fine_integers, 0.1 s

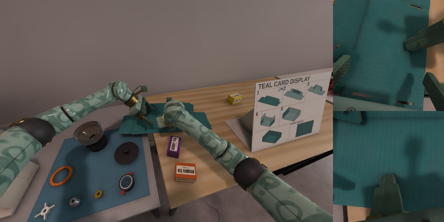R 568 73 18, 44 22 -87, 46 -89 0, 0. L 595 152 49, 10 -64 -77, -98 -21 5, 110. Base. Head 9 43. Camera 191 13 475, 72 11 -68, 15 -99 0
56803,7336,1777,-28478,-6929,-7464,0,59503,15213,4859,20244,-16039,6913,10988,0,0,0,1493,7511

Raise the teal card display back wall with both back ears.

56815,7060,630,-28649,-6957,-7207,0,59165,15704,7621,20608,-16579,6919,11000,13,-3,-3,1482,7504
